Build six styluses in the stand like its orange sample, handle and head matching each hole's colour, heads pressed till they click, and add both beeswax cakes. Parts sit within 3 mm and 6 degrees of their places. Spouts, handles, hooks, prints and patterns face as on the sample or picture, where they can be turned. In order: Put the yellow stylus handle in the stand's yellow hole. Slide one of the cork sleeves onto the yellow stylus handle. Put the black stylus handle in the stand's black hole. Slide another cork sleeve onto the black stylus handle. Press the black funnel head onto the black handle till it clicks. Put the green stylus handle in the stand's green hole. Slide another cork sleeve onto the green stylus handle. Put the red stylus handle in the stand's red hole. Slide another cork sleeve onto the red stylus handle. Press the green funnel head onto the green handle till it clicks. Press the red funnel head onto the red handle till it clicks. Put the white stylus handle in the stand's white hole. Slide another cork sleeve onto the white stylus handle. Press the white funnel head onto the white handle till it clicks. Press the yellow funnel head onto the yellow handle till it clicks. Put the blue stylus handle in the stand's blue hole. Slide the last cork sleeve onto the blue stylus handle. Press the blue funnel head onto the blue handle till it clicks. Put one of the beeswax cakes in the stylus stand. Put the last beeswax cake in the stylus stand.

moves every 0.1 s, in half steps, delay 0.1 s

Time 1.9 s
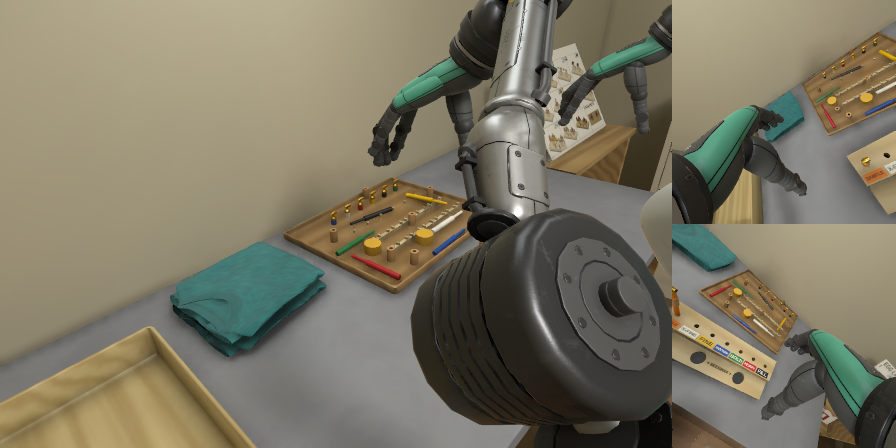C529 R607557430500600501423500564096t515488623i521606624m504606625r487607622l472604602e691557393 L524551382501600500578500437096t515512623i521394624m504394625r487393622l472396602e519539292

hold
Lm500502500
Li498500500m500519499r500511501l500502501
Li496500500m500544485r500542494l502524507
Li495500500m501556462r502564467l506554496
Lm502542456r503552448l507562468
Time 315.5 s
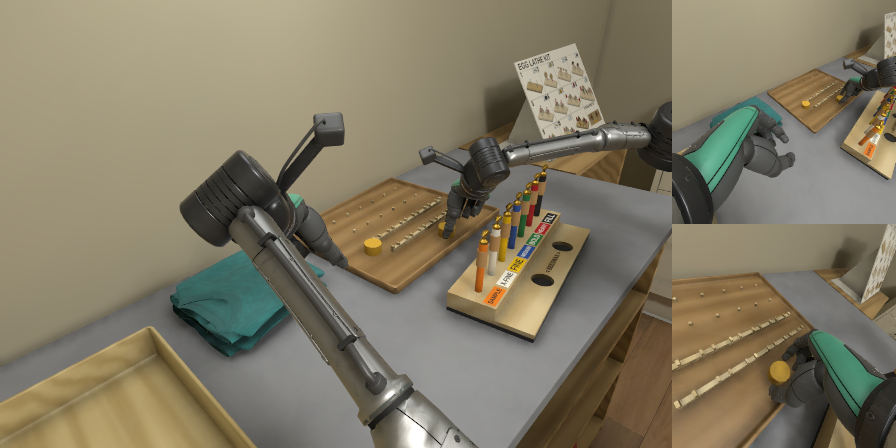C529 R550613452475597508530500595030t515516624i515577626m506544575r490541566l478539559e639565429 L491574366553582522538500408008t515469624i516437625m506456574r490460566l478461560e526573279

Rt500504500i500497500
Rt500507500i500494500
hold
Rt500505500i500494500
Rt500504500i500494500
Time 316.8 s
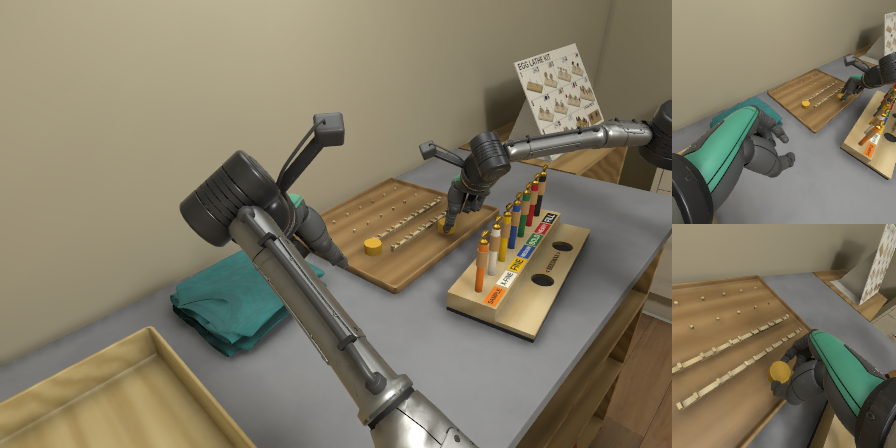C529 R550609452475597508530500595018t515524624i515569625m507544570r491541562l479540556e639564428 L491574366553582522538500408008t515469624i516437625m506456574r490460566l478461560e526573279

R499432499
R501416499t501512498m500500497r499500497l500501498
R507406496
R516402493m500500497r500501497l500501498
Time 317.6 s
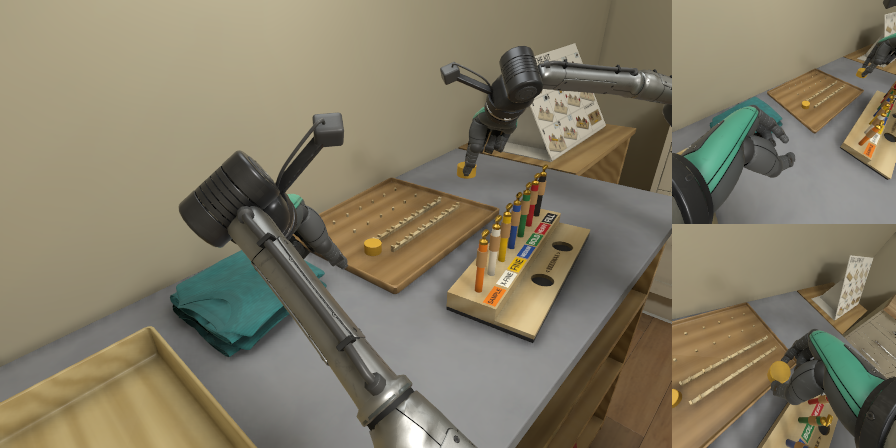C529 R559577447475596508530500595018t515523624i514569625m507544564r490541557l478541552e645550425 L491574366553582522538500408008t515469624i516437625m506456574r490460566l478461560e526573279

R591482459m500501499r500502499
R593486458e577490520
R594488456e578492514
R595494458e573498513
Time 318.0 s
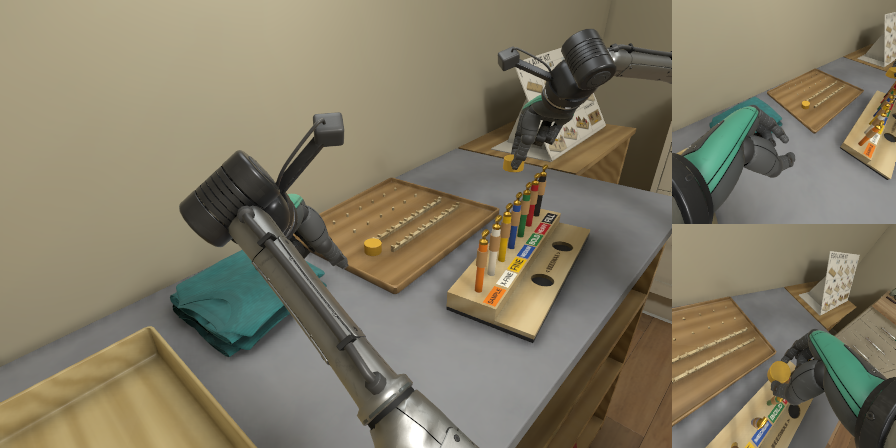C529 R581572437474596508530500595019t515523624i514569625m507545563r490543556l478542551e666547430 L491574366553582522538500408008t515469624i516437625m506456574r490460566l478461560e526573279

R591512459e569508514
R584530463e568516515
R563562473e549526516
R538586482e531532518
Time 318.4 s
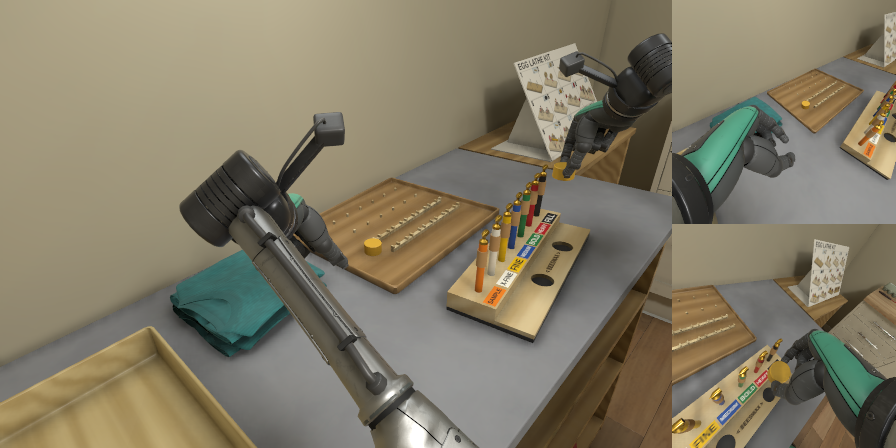C529 R597577430474596508530500595019t515523624i514569625m507546563r490543556l478542551e677549433 L491574366553582522538500408008t515469624i516437625m506456574r490460566l478461560e526573279

R517600492e512536519
R506598497e504536518
R501588499499498499500e500530514
R501572499
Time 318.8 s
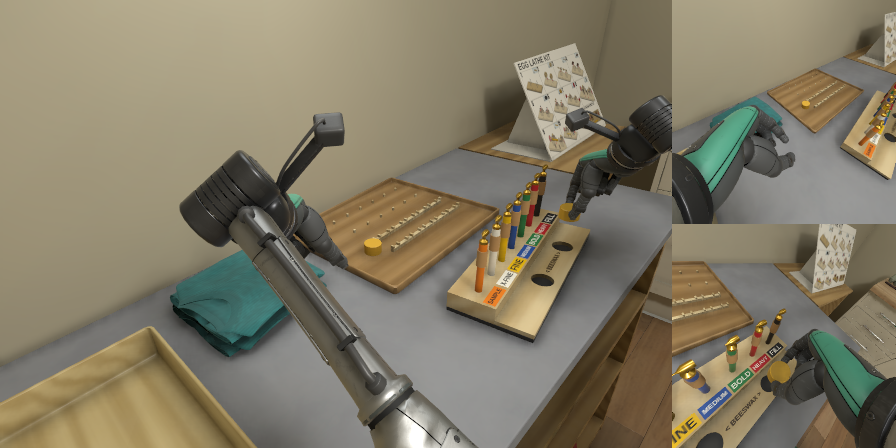C529 R601598429475596508530500595019t515523624i514569625m507546563r490543556l478542551e681556436 L491574366553582522538500408008t515469624i516437625m506456574r490460566l478461560e526573279

R501552499
R501536499
R501518499
hold
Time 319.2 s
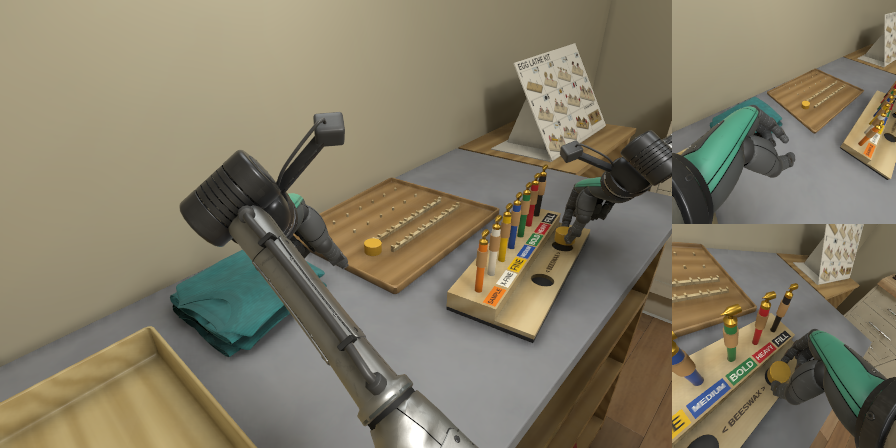C529 R601608428475597508529500596019t515523624i514569625m507546563r490543556l478542551e680561439 L491574366553582522538500408008t515469624i516437625m506456574r490460566l478461560e526573279

hold
R500502500
R499506501
R499508501
R500508500
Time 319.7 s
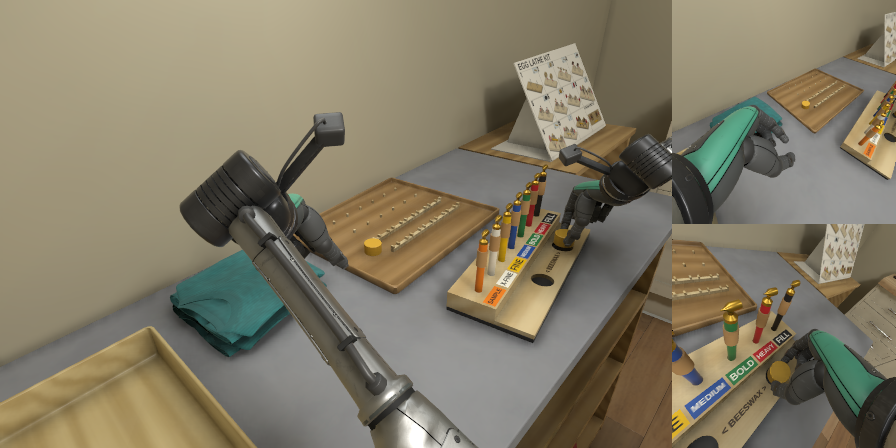C529 R601609429475597508529500596019t515523624i514569625m507546563r490543556l478542551e680561439 L491574366553582522538500408008t515469624i516437625m506456574r490460566l478461560e526573279

R500508500
R500506500
R500506500
R501504499
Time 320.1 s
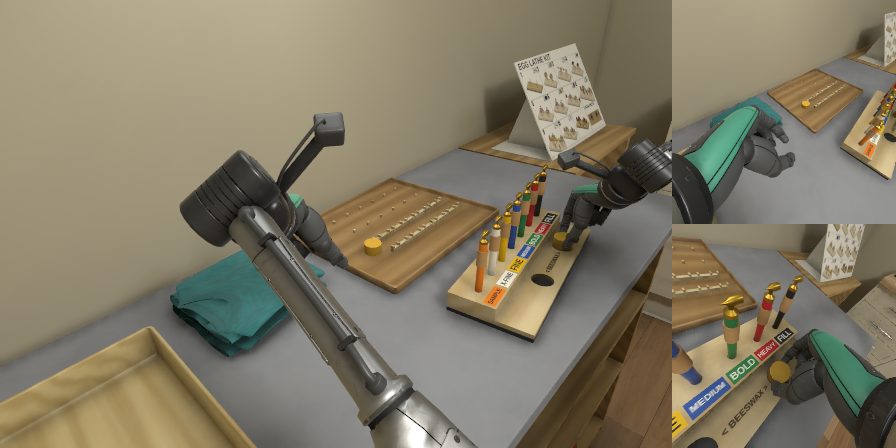C529 R600611429475597507529500596019t515523624i514569625m507546563r490543556l478542551e680562439 L491574366553582522538500408008t515469624i516437625m506456574r490460566l478461560e526573279

R501502499
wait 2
R500500500
R500502500
R500504500
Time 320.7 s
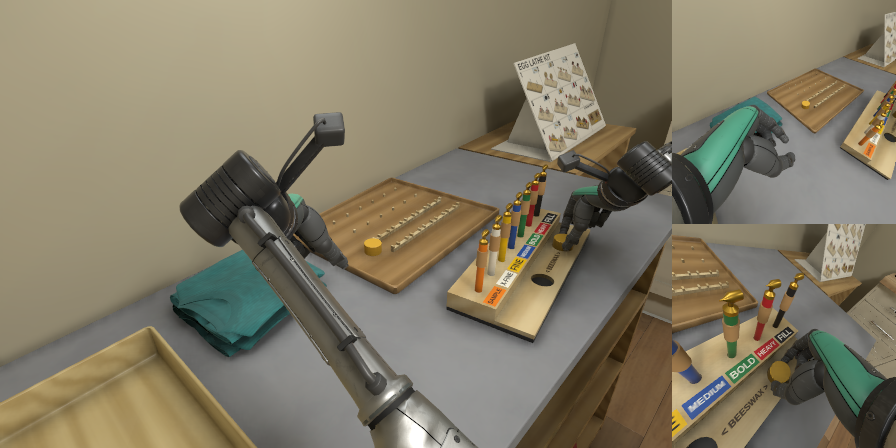C529 R600612429475597507529500596019t515523624i514569625m507546563r490543556l478542551e680562439 L491574366553582522538500408008t515469624i516437625m506456574r490460566l478461560e526573279

R501504501
hold
R501502499
hold
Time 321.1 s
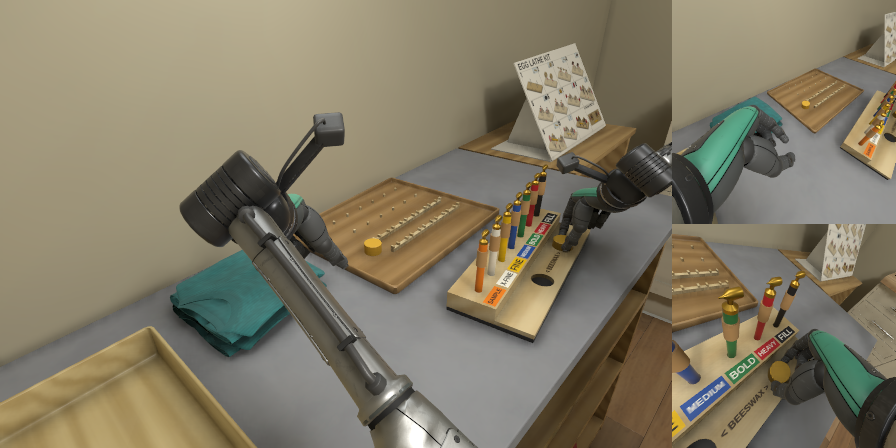C529 R600613429475597507529500596019t515523624i514569625m507546563r490543556l478542551e680563439 L491574366553582522538500408008t515469624i516437625m506456574r490460566l478461560e526573279

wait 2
Rt500506499i501494499
R500498500t500499500i500499500
R500496500i500501500
R501494499t500499500i500502500
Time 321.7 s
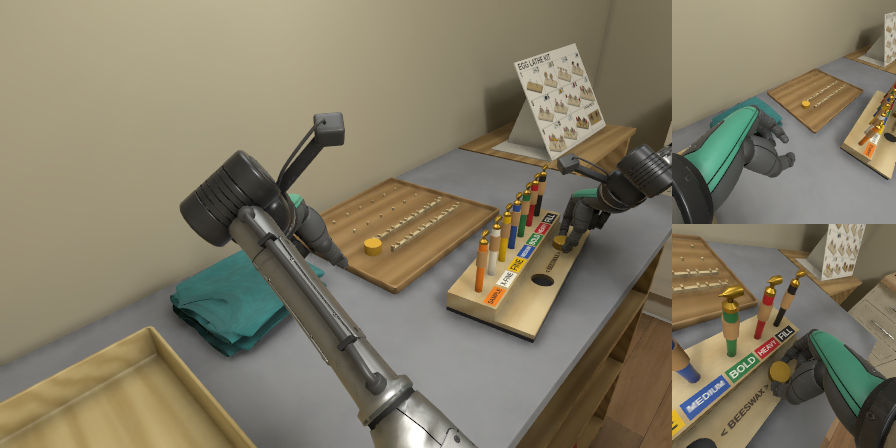C529 R600613429475597507529500596021t515522624i514570625m507546563r490543556l478542551e680563439 L491574366553582522538500408008t515469624i516437625m506456574r490460566l478461560e526573279

R504484499t500499500i500502500
R507472499t500497500i500503500
R507452499500494500500t500494500i500506500m500499504r500498504l501498502e516480490
R504434499500490500500t500495500m500498507l501498503
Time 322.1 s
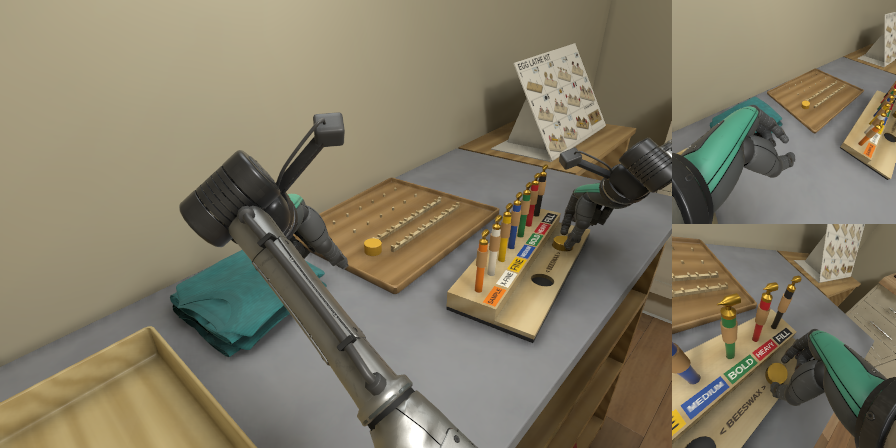C529 R601608428475597507529500596024t515520624i514573625m507545563r490543556l478542551e682561438 L491574366553582522538500408008t515469624i516437625m506456574r490460566l478461560e526573279

R503414500500484500500i501503500m500498507r500498507l500498506
R500402500500480500500m500499507l500500504
R494398503500478500500r500500503l500500502e517474486
R484402507500478500500r500500502l500500502e506472486
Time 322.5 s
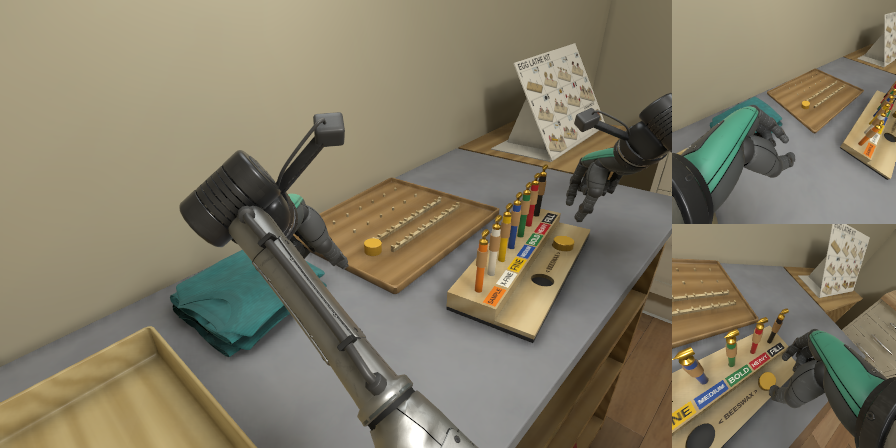C529 R602589428475597504516500599029t514516624i515577625m507543572r490541563l478540557e686556436 L491574366553582522538500408008t515469624i516437625m506456574r490460566l478461560e526573279

R457422516500478500500m500500502r500500502e482476490
R432448527500478500500e459484495
R413482534501478501500r500500502l501500501e450494501
R405508537501478501500l501500501e445504503
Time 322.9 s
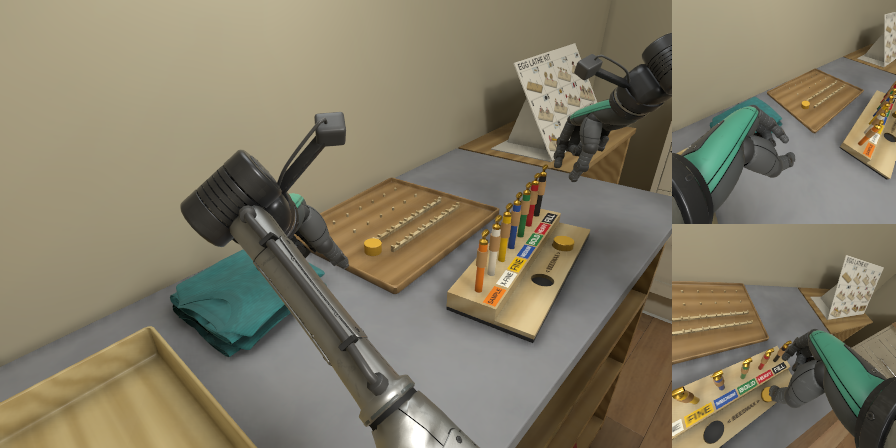C529 R593575432475597500502501600029t515516624i515577625m507543574r490541564l478539558e682552434 L491574366553582522538500408008t515469624i516437625m506456574r490460566l478461560e526573279

R405524537500478503500r500499501e443512505
R405530537500478503500l500500501e441518505
R405530537501478501500e441518502
R405532537501480501500e436518497
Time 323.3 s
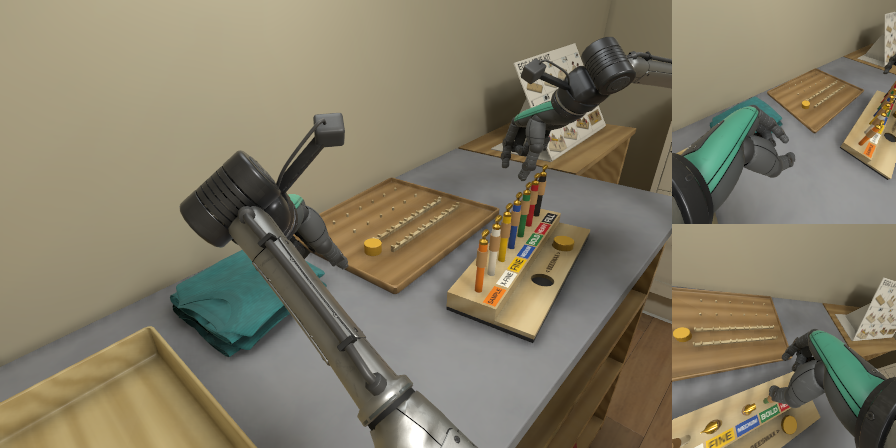C529 R571579440475597495483501599029t515516624i515577625m507543574r490540566l479539559e666554435 L491574366553582522538500408008t515469624i516437625m506456574r490460566l478461560e526573279

R405532537500480503500e436520495
R403532535500478503500e432522490
R403530535503478503500e431526486
R405530537503478503500e424524479
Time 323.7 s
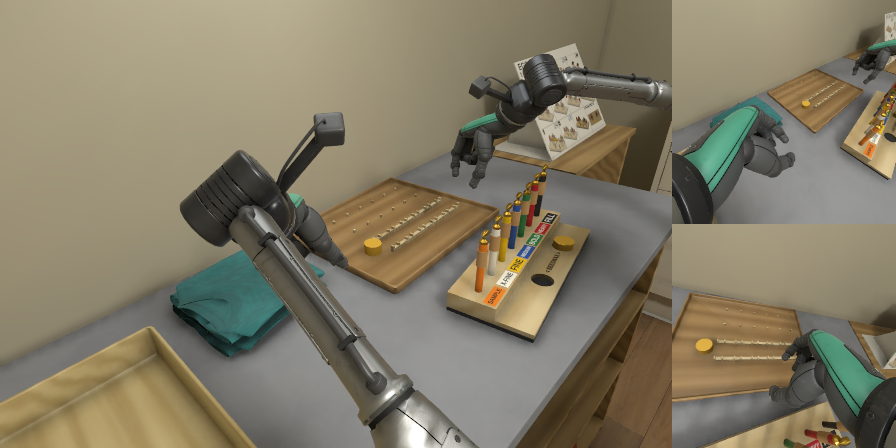C529 R550585448477597491467501594029t515516624i515577625m507543574r490540566l479539560e651559432 L491574366553582522538500408008t515469624i516437625m506456574r490460566l478461560e526573279

R406534535500478503500
R413542531500480503500
R436556523501482501500
R459560515503486503500
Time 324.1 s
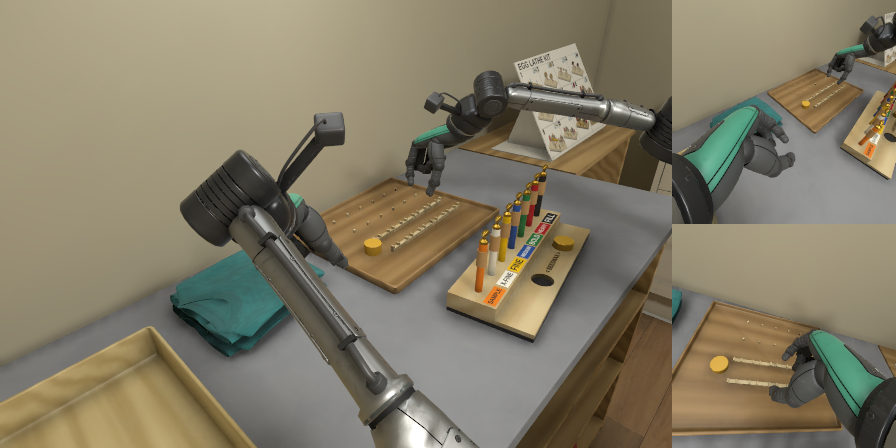C529 R531592455478597487452501588029t515516624i515577625m507543574r490540566l479539560e635566426 L491574366553582522538500408008t515469624i516437625m506456574r490460566l478461560e526573279

R480552508501490504500
R491538503500494503500
R499520501
hold
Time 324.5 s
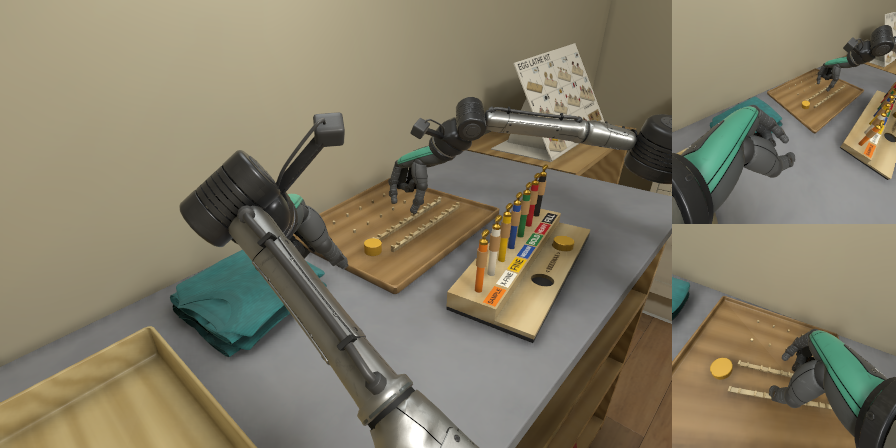C529 R527602457478597486446500584029t515516624i515577625m507543574r490540566l479539560e634571427 L491574366553582522538500408008t515469624i516437625m506456574r490460566l478461560e526573279

hold
hold
B500501500
B500509500
B500524500
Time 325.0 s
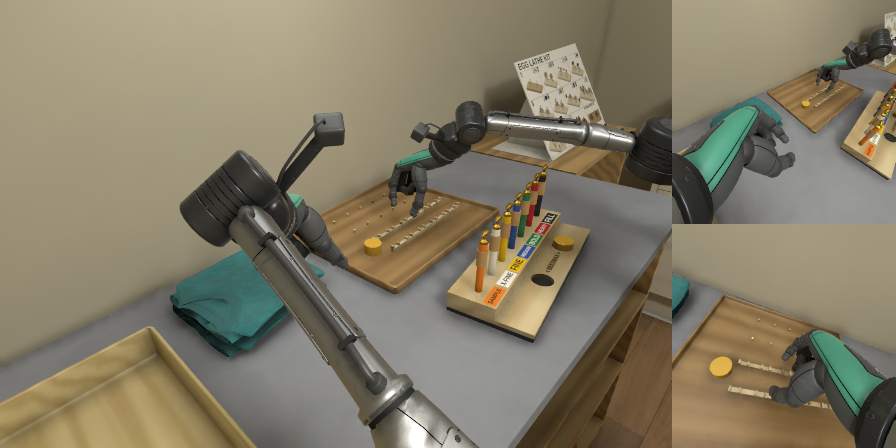C529 R527603457478596486447500584029t515516624i515577625m507543574r490540566l479539560e633571426 L491574366553582522538500408008t515469624i516437625m506456574r490460566l478461560e525573278

B500538500
B500546500
B500545500
B500536500
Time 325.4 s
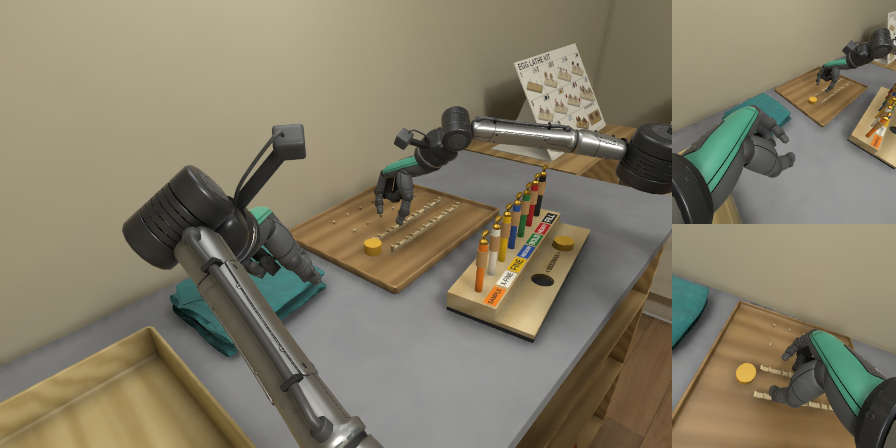C529 R517603447478596486446500584029t515516624i515577625m507543574r490540566l479539560e624571417 L481574356553582522539500408008t515469624i516437625m506456574r490460566l478461560e515573270

R507498504500500500500 B500521500
hold
hold
R504500504
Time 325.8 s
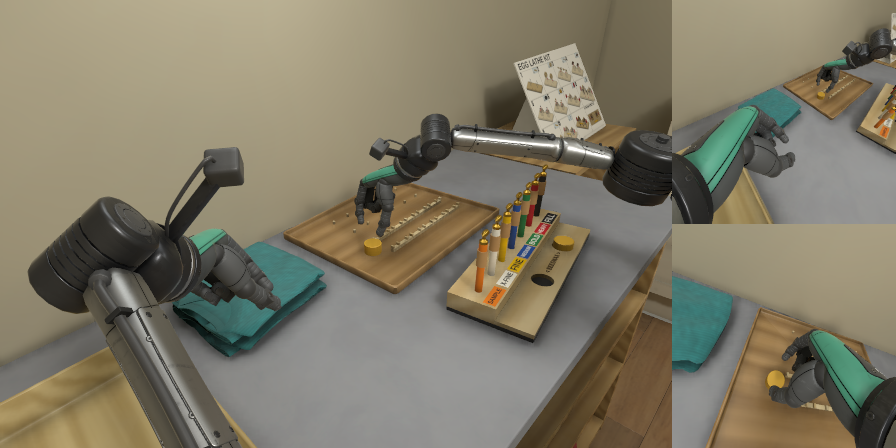C529 R509603440478597486446500584029t515516624i515577625m507543574r490540566l479539560e616571410 L473574349553582523538501408008t515469624i516437625m506456574r490460566l478461560e508573263

hold
hold
hold
hold
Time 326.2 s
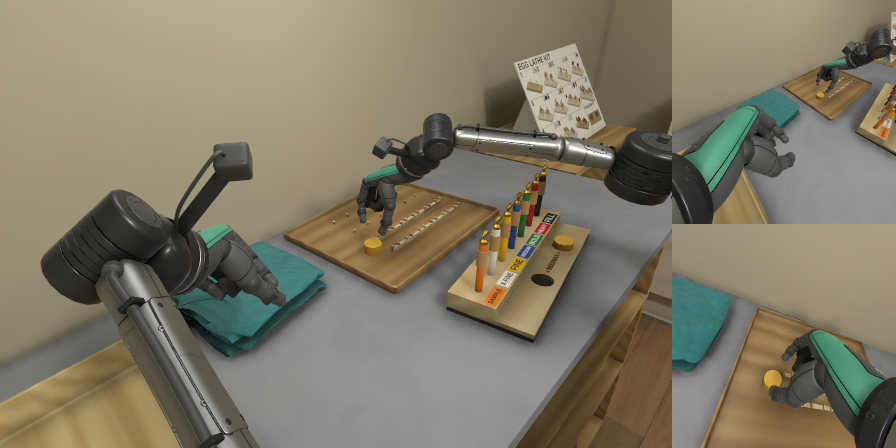C529 R509603440478597486446500584029t515516624i515577625m507543574r490540566l479539560e616571410 L473574349553582522539500408008t515469624i516437625m506456574r490460566l478461560e508573263

hold
hold
hold
R501506499
R501512499
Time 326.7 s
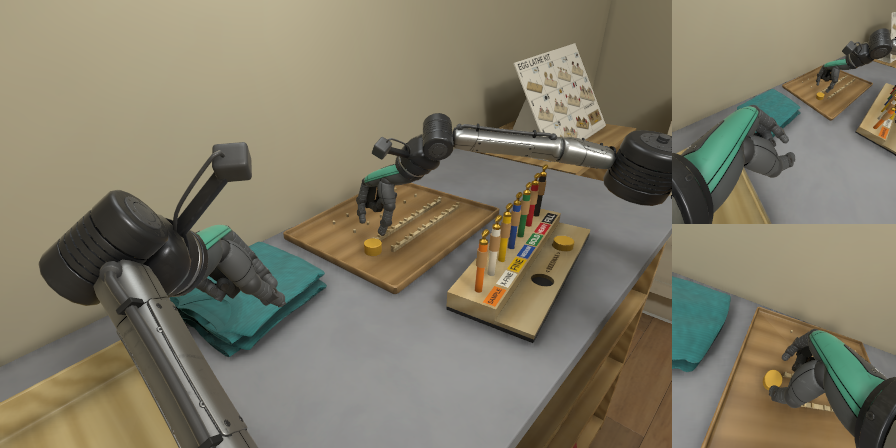C529 R509603440478597486446500584029t515516624i515577625m507543574r490540566l479539560e616571410 L473574350553582522538500408008t515469624i516437625m506456574r490460566l478461560e508573263

R500512500
R499510499
R500506497
R501502499
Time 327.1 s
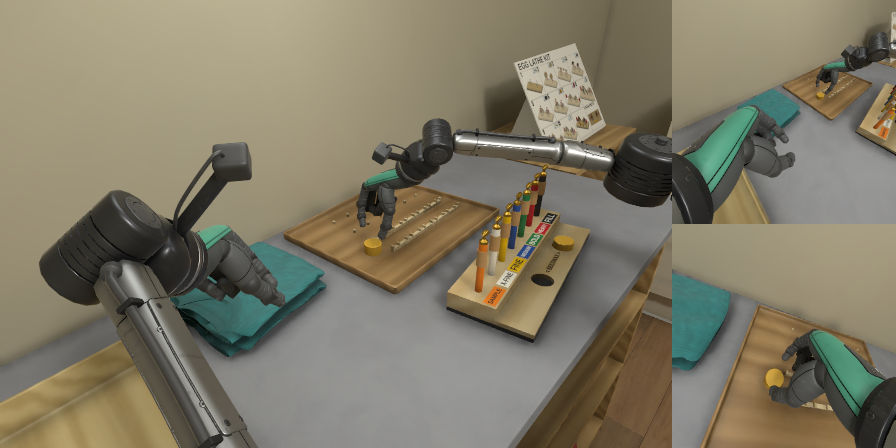C529 R509606440478597486446500584029t515516624i515577625m507543574r490540566l479539560e616572411 L473574350553582522538500408008t515469624i516437625m506456574r490460566l478461560e508573263

hold
hold
R501512499
R503524500
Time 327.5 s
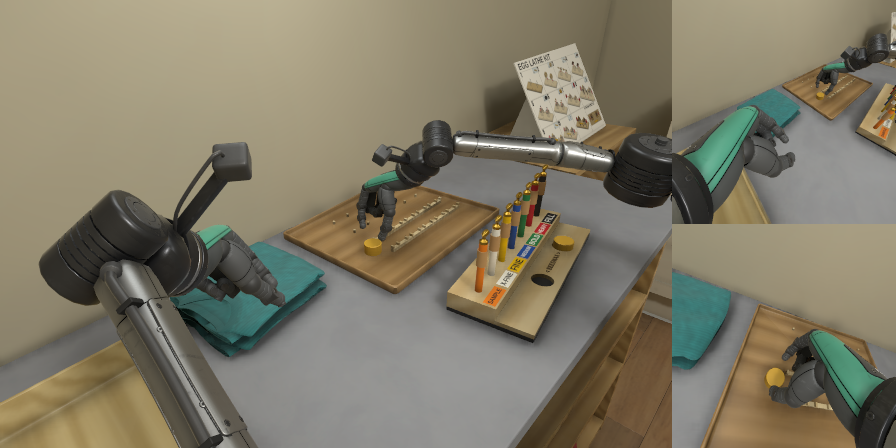C529 R509606440478597486446500584029t515516624i515577625m507543574r490540566l479539560e617572411 L473574350553582522538500408008t515469624i516437625m506456574r490460566l478461560e508573263

R503530500
R501526499
R500520497
R501514499
